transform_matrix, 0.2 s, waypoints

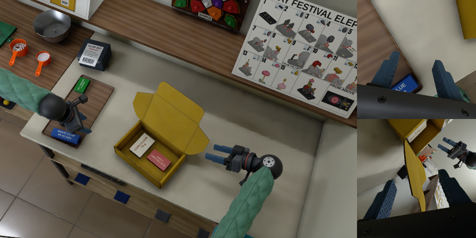R 834 -308 168, -20 91 -36, -86 2 52, 66. L 642 156 105, 33 -18 -92, -49 -87 0, 53. Camera 350 -406 1281, 41 22 -89, 60 -80 8
right matrix: -0.479 -0.855 -0.198 0.834 -0.413 0.021 0.910 -0.308 -0.775 0.518 -0.363 0.168; gripper: 0.066
left matrix: 0.805 -0.491 0.333 0.642 -0.455 -0.871 -0.184 0.156 0.380 -0.003 -0.925 0.105; gripper: 0.053

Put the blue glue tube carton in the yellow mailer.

right matrix: -0.479 -0.855 -0.198 0.834 -0.413 0.020 0.911 -0.307 -0.775 0.518 -0.363 0.168
left matrix: 0.651 -0.712 0.264 0.607 -0.661 -0.702 -0.263 0.214 0.372 -0.003 -0.928 0.097
